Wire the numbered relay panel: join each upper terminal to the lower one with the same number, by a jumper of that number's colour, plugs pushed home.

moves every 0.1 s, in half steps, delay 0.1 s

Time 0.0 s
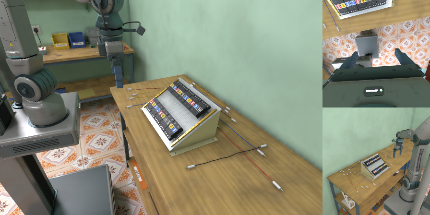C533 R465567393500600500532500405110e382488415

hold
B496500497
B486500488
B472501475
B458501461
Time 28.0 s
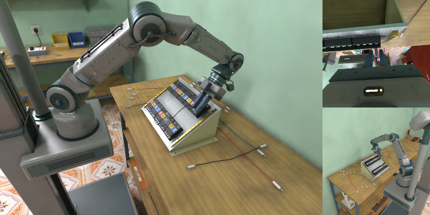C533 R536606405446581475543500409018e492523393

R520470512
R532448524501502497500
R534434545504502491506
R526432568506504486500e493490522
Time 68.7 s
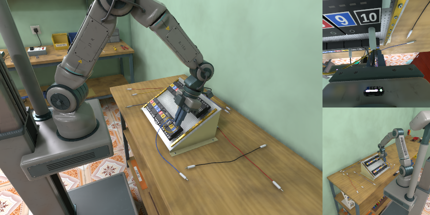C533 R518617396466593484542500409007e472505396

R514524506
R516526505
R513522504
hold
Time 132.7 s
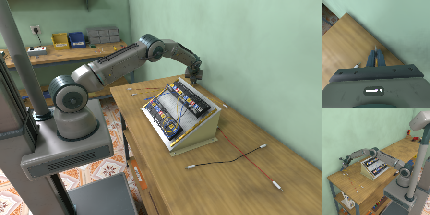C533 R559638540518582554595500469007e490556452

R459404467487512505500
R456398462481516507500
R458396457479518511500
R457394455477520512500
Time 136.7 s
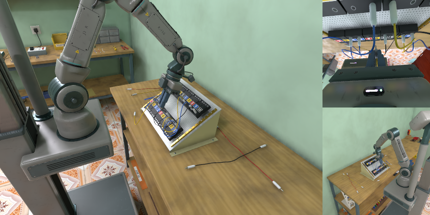C533 R503612419464592484543501410007e455499423

R507514505
hold
hold
R500498500
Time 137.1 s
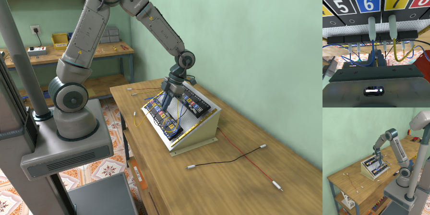C533 R504614420465592484543501410007e459502425

hold
hold
R505504502498502501500
R510508502496502500500
R511508503
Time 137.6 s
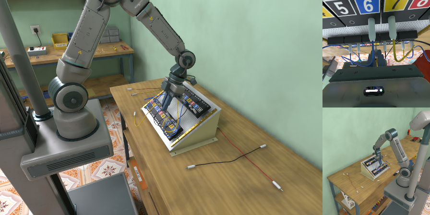C533 R505615420464592484542501409007e459502425

R505506502
R504508503
R506512504
R512516505
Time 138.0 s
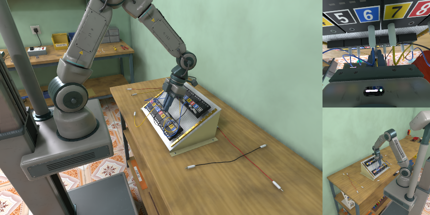C533 R506616421465592483542499409007e461503426

R514520506
R517524507
R517526507
R516526505500500500500
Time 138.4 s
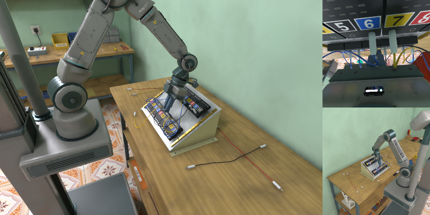C533 R507618421464592483542499409007e463505428

hold
hold
R507508501
R502500499
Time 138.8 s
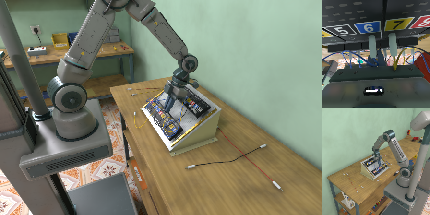C533 R508619421464592483541500409007e464506428

hold
R502498499
hold
hold
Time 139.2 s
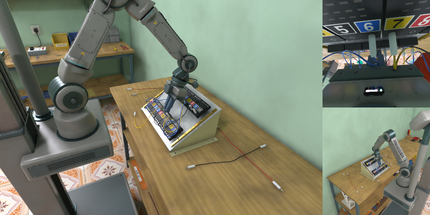C533 R508619421465592484542500409007e463505427

R502498499499500503510
hold
hold
hold
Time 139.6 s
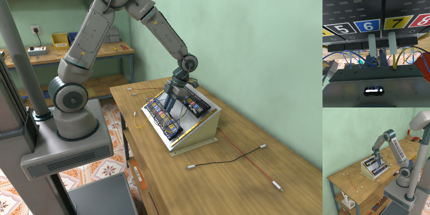C533 R508618421465592484541500409017e463505427

R503496501
R508484503
R517462507
R526436511
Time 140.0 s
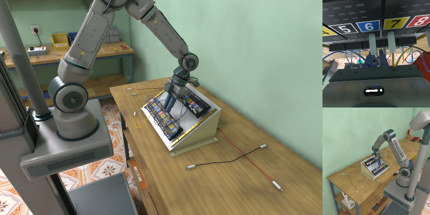C533 R508616422464592483541500409017e463505427

R528414515
R524400517
R502402521
R472414528
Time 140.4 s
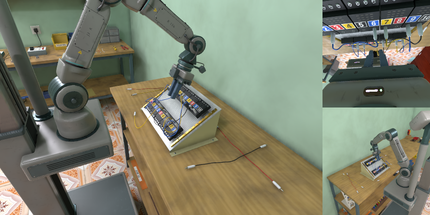C533 R514599425464592483542500409017e459502425

R435436535
R412462538
R399484540502496499520
R397498539503490496500
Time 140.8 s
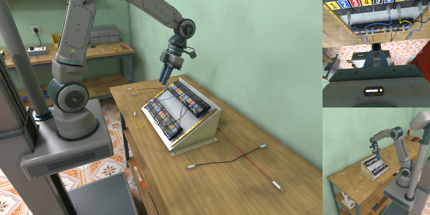C533 R500588432464592483542500409018e447495420

R403508538504474491500
R416516534508456485500
R434526529515440481500
R449534524520434481500
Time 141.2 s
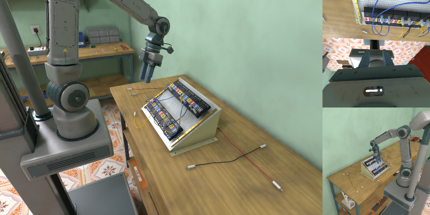C533 R482590439476595481561499421037e433490411

R464540521522430482500
R472544519525430483500
R475546517527430486500
R479548515529432490500
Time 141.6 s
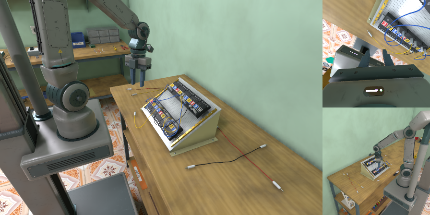C533 R474598443496599490591500458037e424488403

R485552514529432494500
R487552514530430498500
R490552512530432501500
R491550509526436502500
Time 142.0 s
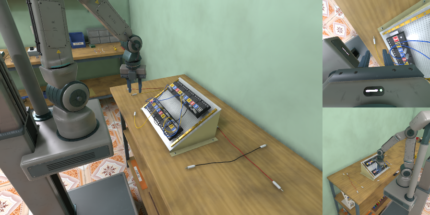C533 R471608446499600509600501505037e423488400

R493550508525440505500
R492554506524440508500
R492556506522442509500
R493562504521446510500e590526553
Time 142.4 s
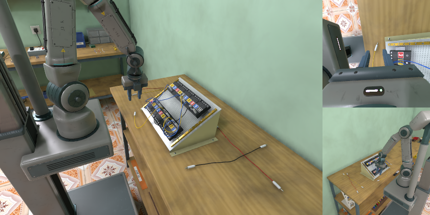C533 R469619447488597523589501545037e430489409

R495566503516454510500
R498556501511468508500
R498538501506484504500
R497518499
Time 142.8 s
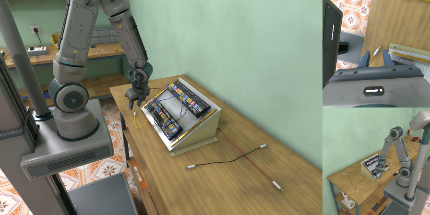C533 R468631448475593527574501568037e448495419

hold
R500502500
hold
hold
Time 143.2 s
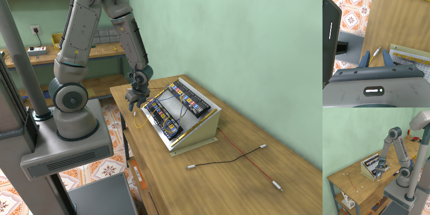C533 R468633447475593527573500568037e451497420

R498516501497498499500
R497532499496496500500
R497540499
R500534500
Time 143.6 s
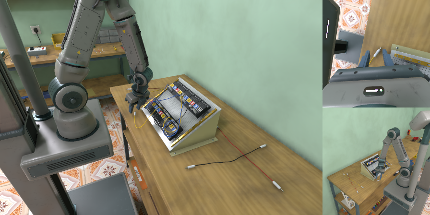C533 R468637447474593525572501569037e454498422

R500522500
R500514500
hold
hold
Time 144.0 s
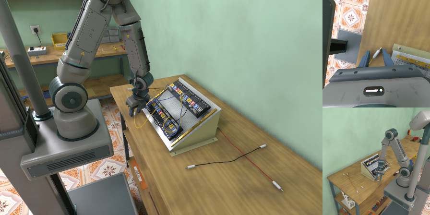C533 R467641447474593525572501569037e459501424

hold
R500500500498500501463
hold
hold
hold
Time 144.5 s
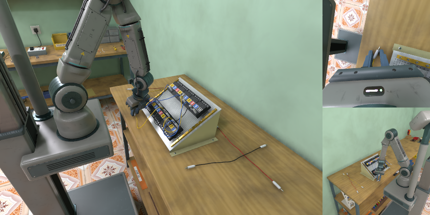C533 R467641447474593524572502569008e459502425

hold
hold
hold
hold
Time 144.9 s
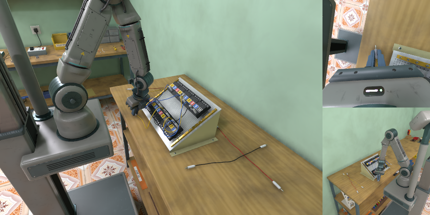C533 R467641447474593524572502569007e459502425

R500488500499502498500
R502472499499504498500
R508444498495516494500
R515422494487530491500
R522412491480542488500
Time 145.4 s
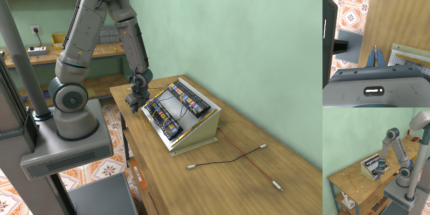C533 R468636447477594524575502566007e453498422

R528416488477550485500
R534424487473554487500
R531430486472554490500
R533434485471556492500
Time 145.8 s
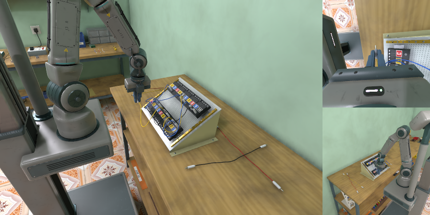C533 R473619445492599515592501539007e432490411

R532434484468558494500
R534432483465562498500
R534434483465564502500
R538438483467564506500
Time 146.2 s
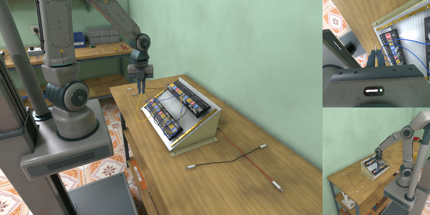C533 R480605442499600495600501500007e427488406

R543444483468562507500
R548452484468562512500e537518569
R554460488470562515500e553526585
R563472490472562519500
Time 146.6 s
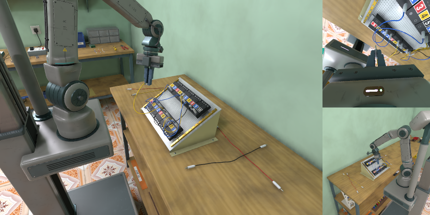C533 R488593439488596476590501457007e432490414

R573484489474562520500
R580504493476560523500
R582524503481556523500
R576542508486548521500
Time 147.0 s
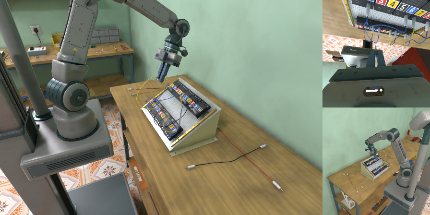C533 R502589438463587469564500423007e448500433

R562554511492532515500
R542552512497518508500
R526540511
R514522506
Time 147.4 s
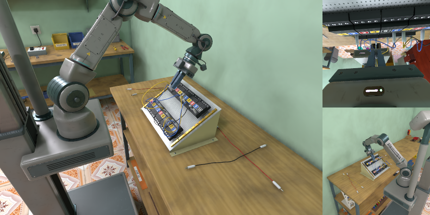C533 R515599440445580474543500410007e467516443

R505510502
hold
hold
hold
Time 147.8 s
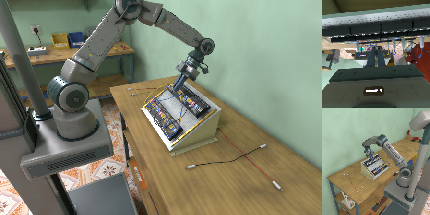C533 R517602441446580474542500409007e470518444

R503506501498500501500
R507512501
R507514501497500504500
R505510502
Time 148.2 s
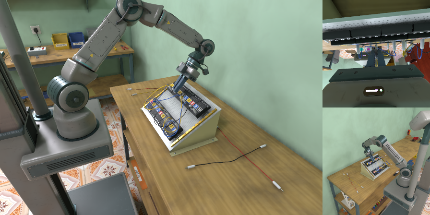C533 R518603441445579474543499409007e471519444

R505508502500500500500
R506510504
R509516504
R512520505
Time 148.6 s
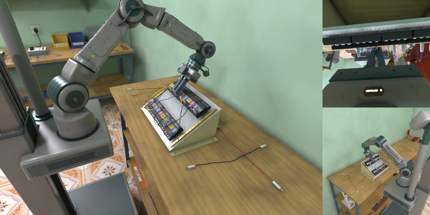C533 R519605441445579473543499409007e472521445

R512522505
R514522506
R512520505
hold
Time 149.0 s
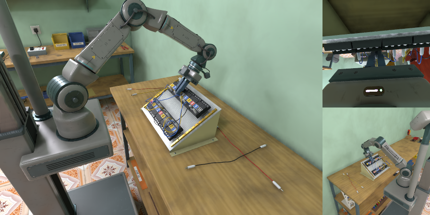C533 R520607442443578473542499409007e475524446

hold
R504508503
R500500500
R500498500
R500498500
